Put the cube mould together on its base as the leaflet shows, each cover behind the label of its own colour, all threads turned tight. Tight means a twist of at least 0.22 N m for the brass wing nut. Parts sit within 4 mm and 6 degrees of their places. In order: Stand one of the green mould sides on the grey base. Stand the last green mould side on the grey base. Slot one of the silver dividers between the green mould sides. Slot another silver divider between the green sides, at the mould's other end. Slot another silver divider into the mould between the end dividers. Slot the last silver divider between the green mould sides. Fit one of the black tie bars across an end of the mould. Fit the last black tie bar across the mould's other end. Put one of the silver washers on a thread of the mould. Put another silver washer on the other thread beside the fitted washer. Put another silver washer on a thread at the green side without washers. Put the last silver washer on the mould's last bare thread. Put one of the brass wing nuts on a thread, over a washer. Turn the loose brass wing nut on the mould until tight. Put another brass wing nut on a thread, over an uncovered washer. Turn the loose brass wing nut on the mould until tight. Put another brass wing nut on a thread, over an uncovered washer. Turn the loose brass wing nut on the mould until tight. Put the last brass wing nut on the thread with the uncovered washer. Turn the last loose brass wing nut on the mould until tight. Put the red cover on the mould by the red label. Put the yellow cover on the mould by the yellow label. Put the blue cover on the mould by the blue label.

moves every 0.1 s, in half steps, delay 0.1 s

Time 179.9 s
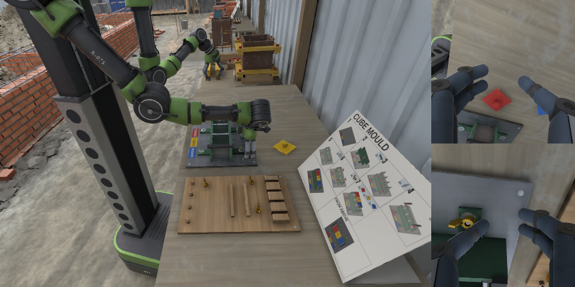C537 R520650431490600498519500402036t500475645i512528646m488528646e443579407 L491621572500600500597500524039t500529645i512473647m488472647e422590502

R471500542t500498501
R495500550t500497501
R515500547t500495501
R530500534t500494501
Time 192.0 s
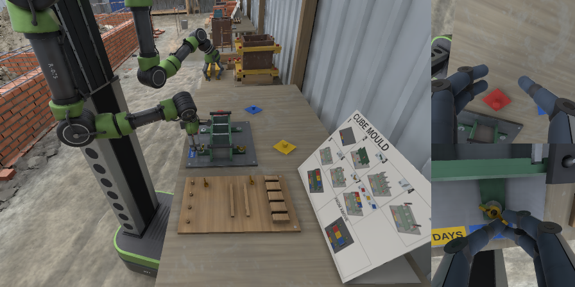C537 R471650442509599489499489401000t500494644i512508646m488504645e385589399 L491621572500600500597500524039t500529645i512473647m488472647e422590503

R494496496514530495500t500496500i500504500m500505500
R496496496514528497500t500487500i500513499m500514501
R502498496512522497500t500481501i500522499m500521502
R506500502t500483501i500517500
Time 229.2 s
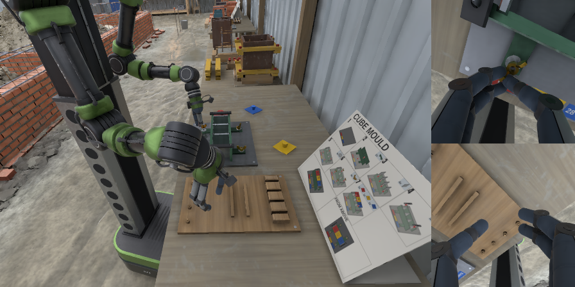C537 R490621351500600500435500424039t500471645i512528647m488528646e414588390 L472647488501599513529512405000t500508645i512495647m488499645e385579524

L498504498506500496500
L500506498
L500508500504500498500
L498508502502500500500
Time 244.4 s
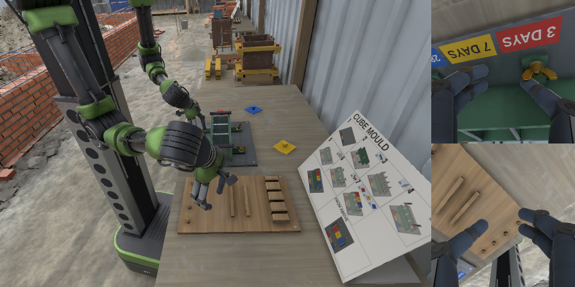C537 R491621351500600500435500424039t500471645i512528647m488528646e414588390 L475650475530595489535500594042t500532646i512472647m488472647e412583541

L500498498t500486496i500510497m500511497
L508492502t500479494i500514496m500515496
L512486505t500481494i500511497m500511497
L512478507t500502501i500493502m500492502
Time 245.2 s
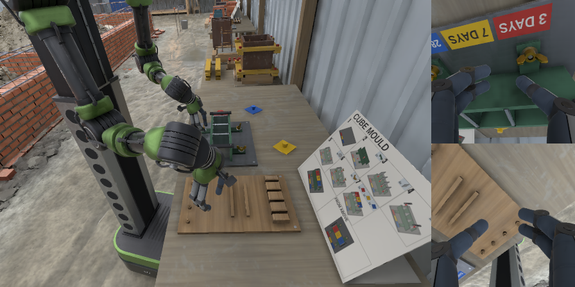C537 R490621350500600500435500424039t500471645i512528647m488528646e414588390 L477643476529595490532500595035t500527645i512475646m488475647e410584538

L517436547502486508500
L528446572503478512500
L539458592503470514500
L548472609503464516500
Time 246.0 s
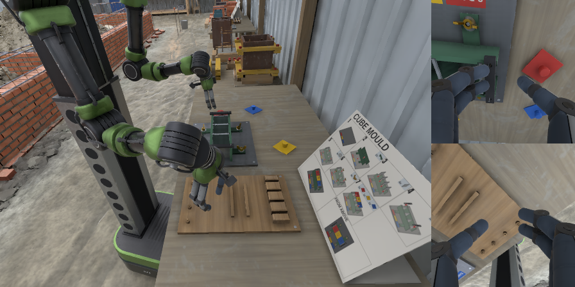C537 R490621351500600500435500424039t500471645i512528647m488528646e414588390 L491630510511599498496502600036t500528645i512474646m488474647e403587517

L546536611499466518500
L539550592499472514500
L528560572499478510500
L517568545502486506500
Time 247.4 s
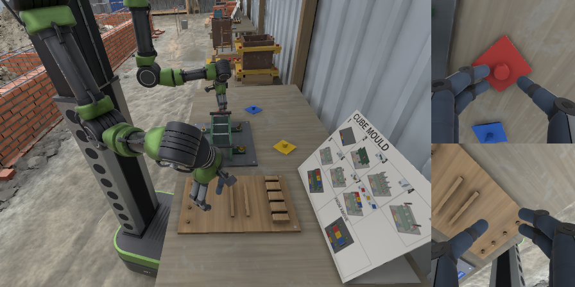C537 R490621351500600500435500424039t500471645i512528647m488528646e414588390 L500650530500600498473502596030t500524645i512476646m488477647e418590509

L498532502t500495500i500504500m500506500
L498518502t500495500i500504500m500505500
Lt500495500i500504500m500506500
Lt500495500i500504500m500506500
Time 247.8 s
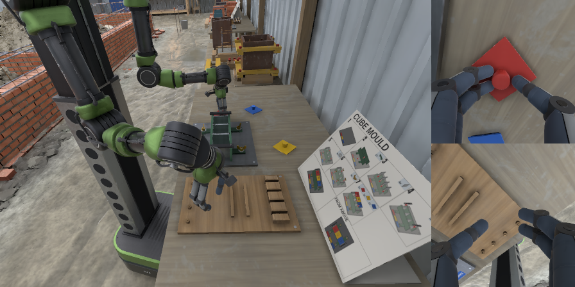C537 R490621351500600500435500424039t500471645i512528647m488528646e414588390 L500654530500600498474502596021t500520645i512480646m488482647e418590509

Lt500495500i500504500m500506500
Lt500501500i500504500m500501499
Lt500501500i500504500m500500499
Lt500496499i500501500m500505499
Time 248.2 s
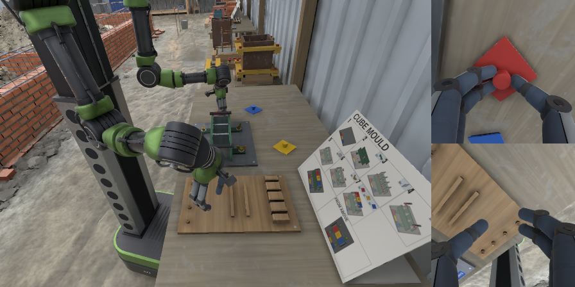C537 R490621351500600500435500424039t500471645i512528647m488528646e414588390 L500654530500600498473502596017t500519646i512484647m488484647e418590509

L498498500t500489496i500504498m500509497
L498488500t500485495i500506498m500511497
L498476500t500487495i500507497
L498454502m500511496
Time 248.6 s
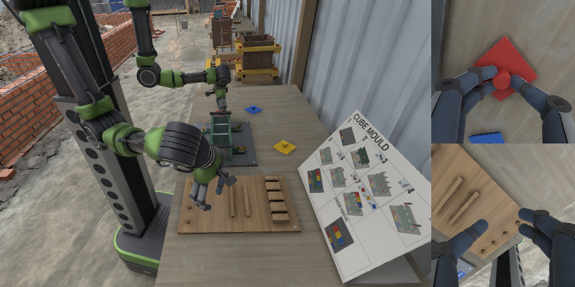C537 R490621351500600500435500424039t500471645i512528647m488528646e414588390 L499653530500600498473502596014t500516645i512484646m488485647e418590509

L498440502t500489496i500508497
L498450502
Lm500512496
Lt500487495i500510497m500513495
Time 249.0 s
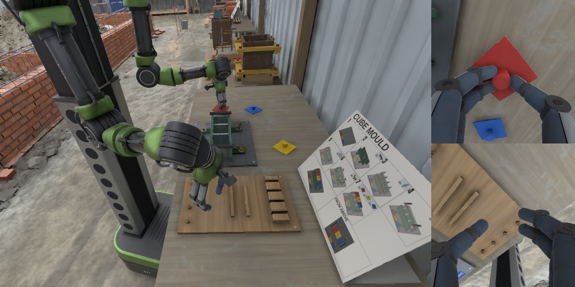C537 R490621351500600500435500424039t500471645i512528647m488528646e414588390 L499644530501600498473502596014t500515645i512484646m488485647e418590509

Lt500486494i500511496m500515494
Lt500485493
hold
Lt500485494i500511496
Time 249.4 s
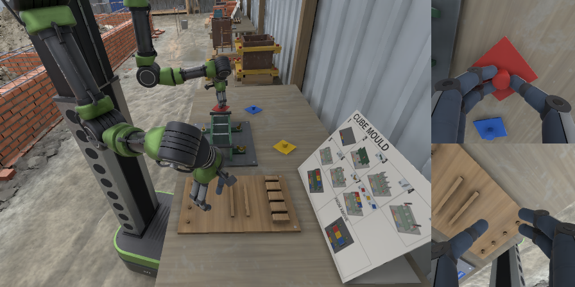C537 R490621351500600500435500424039t500471645i512528647m488528646e414588390 L499644530500600498473502596013t500515645i512484646m488485647e418590509

hold
L498500500
hold
hold
L498470494500504498500
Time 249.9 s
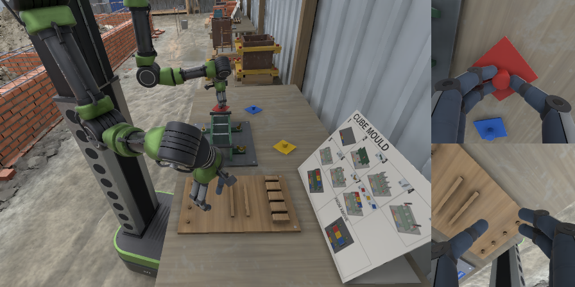C537 R490621351500600500435500424039t500471645i512528647m488528646e414588390 L499644530500600498473502596013t500515645i512484646m488485647e418590509

L497442486500510498500
L498428470500520498500
L497432454498532500500
L496446432498548500500
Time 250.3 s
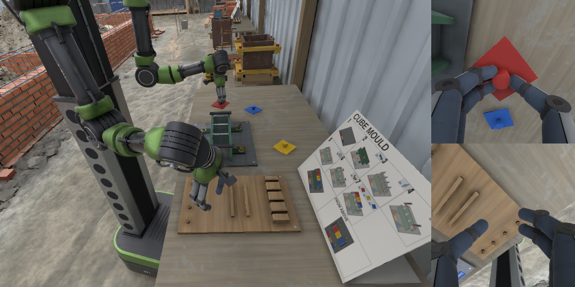C537 R490621351500600500435500424039t500471645i512528647m488528646e414588390 L499634525501600498484502599013t500515645i512484646m488485647e416589510

L497458412498562500500
L498472392496576500500
L497484380496584500500
L495494374494588500500
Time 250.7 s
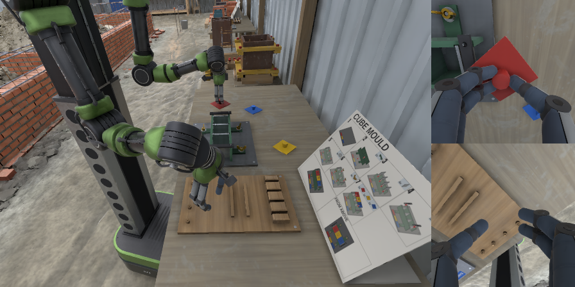C537 R490621351500600500435500424039t500471645i512528647m488528646e414588390 L499628510500600497521503598013t500515645i512484646m488485647e413589512

L497498376494586500500
L496502398494572500500
L499506422496554500500t500486494i500512495
L499516454496532500500
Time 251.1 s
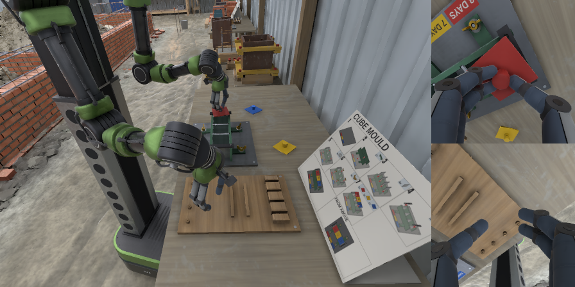C537 R490621351500600500435500424039t500471645i512528647m488528646e414588390 L499628489498600495565505576013t500515645i512484646m488485647e413589517

L499522476496518500500
L498518492t500490497i500508497m500511496
hold
hold
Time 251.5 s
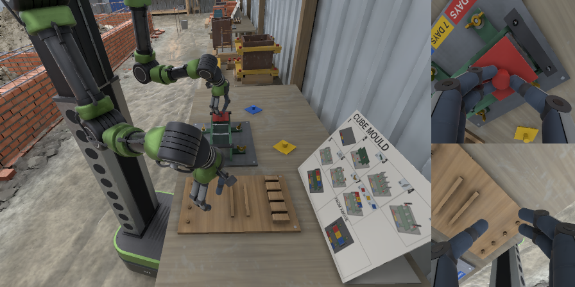C537 R490621351500600500435500424039t500471645i512528647m488528646e414588390 L499631485497600494573506568013t500516645i512484646m488485647e414589518

hold
L498506500500502498500
L498514500
L496522500
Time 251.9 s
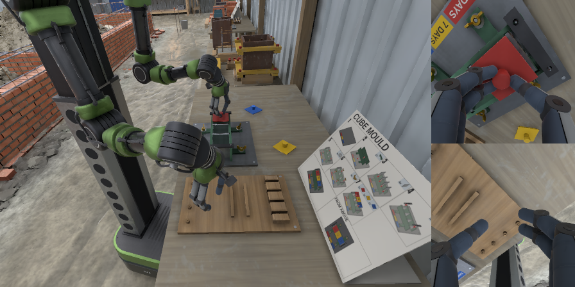C537 R490621351500600500435500424039t500471645i512528647m488528646e414588390 L499632484498600494573505568014t500516645i512484646m488485647e413589518

L498522500
L498516500
hold
Lt500489496i500509497m500512496
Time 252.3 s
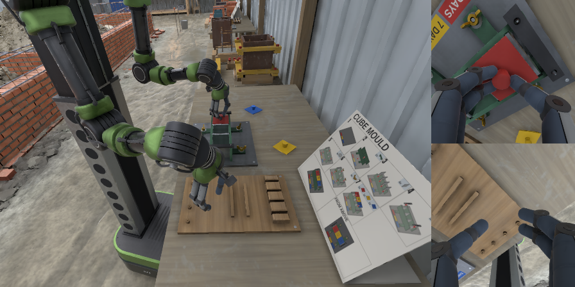C537 R490621351500600500435500424039t500471645i512528647m488528646e414588390 L499635484498600494574505568013t500516645i512484646m488485647e413588518

Lt500487495i500510496m500513495
Lt500486494i500511496m500514495
Lt500485493m500515494
Lt500490496i500508497m500510496
L498502502t500497499i500502499m500503499
L498500502t500501500i500499500m500499500
Lt500502500i500498500m500498500
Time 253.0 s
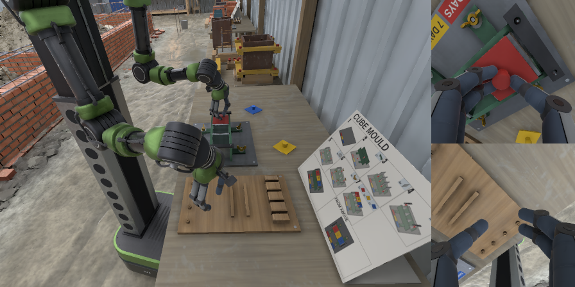C537 R490621351500600500435500424039t500471645i512528647m488528646e414588390 L499635484498600494574505568014t500516645i512484646m488485647e413589518

L498498502t500503500i500497500m500497500
L498494502t500505500i500495500m500495500
L498486502t500511500i500488500m500488499
L500470500500502500500t500509500i500492500m500491499
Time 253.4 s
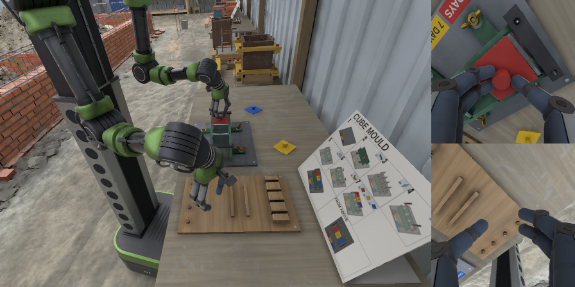C537 R490621351500600500435500424039t500471645i512528647m488528646e414588390 L499634484498600494573505568026t500522645i512478646m488479647e413589518

L506458498500504500500t500506500i500495500
L519460491502508500500m500498500
L537476482502512500500
L568500466502522500500
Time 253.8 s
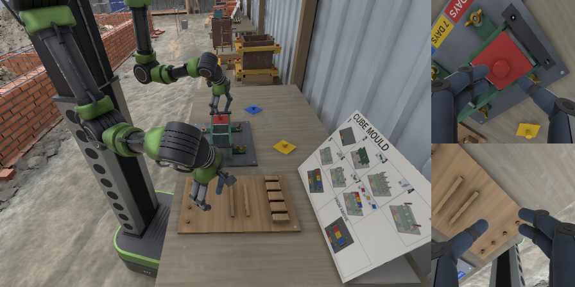C537 R490621351500600500435500424039t500471645i512528647m488528646e414588390 L502628483498600495576505564037t500528645i512473646m488473646e417589516

L595520451500532500500
L616532441500540498500
L628538435502544498500
L632538434502546496500
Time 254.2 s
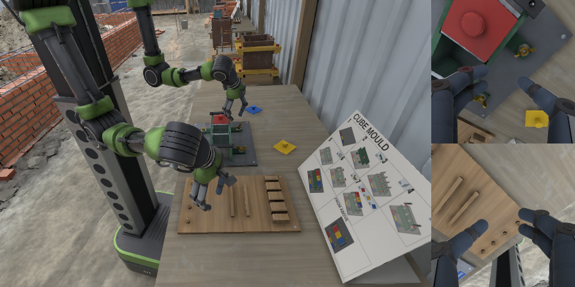C537 R490621351500600500435500424039t500471645i512528647m488528646e414588390 L518632475497600496587505549037t500528645i512473646m488473646e428590510

L632538434502546498500
L630538434500546496500
L632538434500546496500
L632540434500544496500
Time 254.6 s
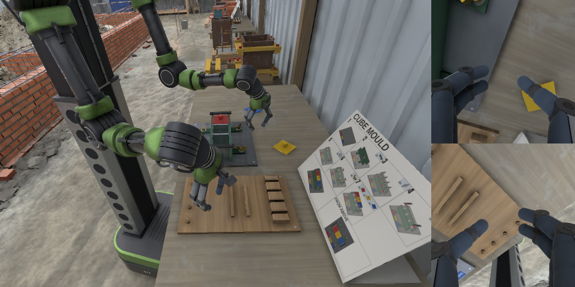C537 R490621351500600500435500424039t500471645i512528647m488528646e414588390 L546640461497600499598504519037t500528645i512473646m488473646e453586497

L628538435500544496500
L611532444500538496500
L587524457498530496500
L550512475498518498500
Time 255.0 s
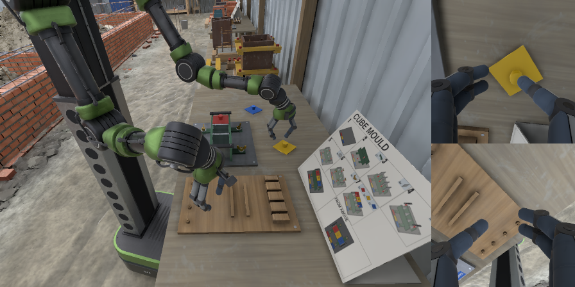C537 R490621350500600500435500424039t500471645i512528647m488528646e414588390 L565646451497600501600503497037t500528645i512473646m488473646e469578490

hold
hold
hold
hold
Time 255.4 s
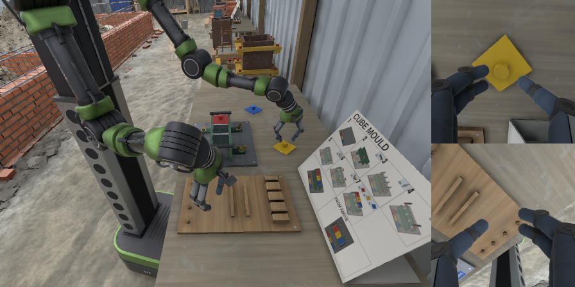C537 R490621351500600500435500424039t500471645i512528647m488528646e413588390 L569647449498600500600502491037t500528645i512473646m488473646e476574487

L500518502t500496500i500504500m500505500
L500534504
L498538504t500496500
L496532504t500496500i500504500m500505500
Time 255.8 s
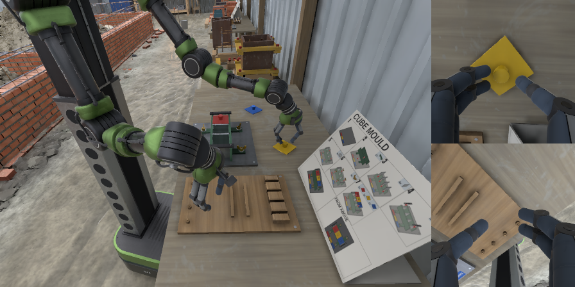C537 R490621350500600500435500424039t500471645i512528647m488528646e414588390 L569651449498600500600502491031t500525645i512476646m488477646e477573487

L496518502t500496500m500505500
Lt500496500i500504500
Lt500496500i500504500m500505500
Lt500496500m500505500
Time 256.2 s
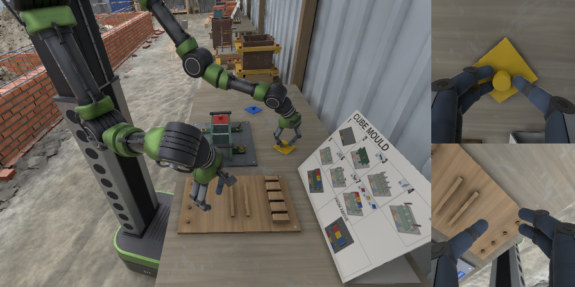C537 R490621351500600500435500424039t500471645i512528647m488528646e414588390 L569654450498600500600502491021t500520645i512481646m488482646e477573486

Lt500496500i500504500m500505500
L500498502t500501500m500501500
Li500504501
Li500504501
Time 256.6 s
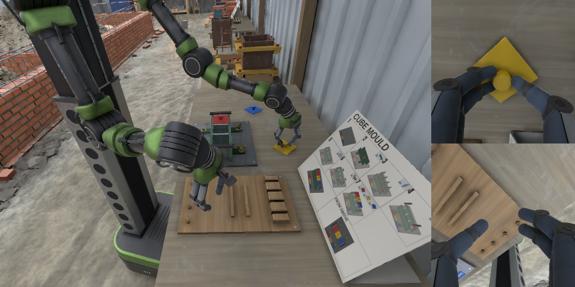C537 R490621351500600500435500424039t500471645i512528647m488528646e414588390 L569654449498600500600502491018t500519645i512484646m488484647e478572486

Li500504500
L498496502
L498488502t500494498i500504498m500505498
L498474502t500490496i500506497m500508497
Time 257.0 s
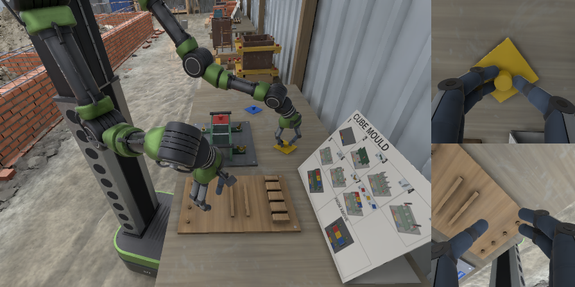C537 R490621351500600500435500424039t500471645i512528647m488528646e414588390 L569654450498600500600502491017t500520645i512486647m488485646e477573486

L498452502t500492497i500505498m500506498
L498438500t500492498i500506498m500506498
L496450502t500491498i500507498m500507498
L498472502t500490497i500509497m500508497
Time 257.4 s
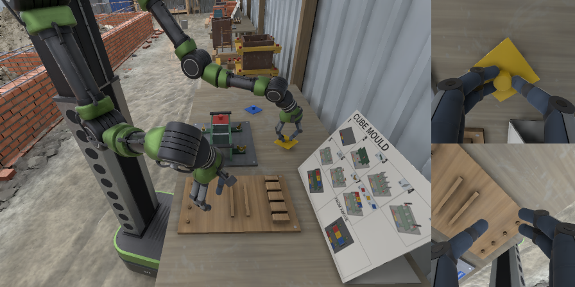C537 R490621351500600500435500424039t500471645i512528647m488528646e414588390 L569645449498600500600502491014t500518645i512487646m488486646e475574487

Lt500488495i500510496m500510496
Lt500487495i500511496m500511496
Lt500486494i500512495
L492498502500498500500t500487495m500512496
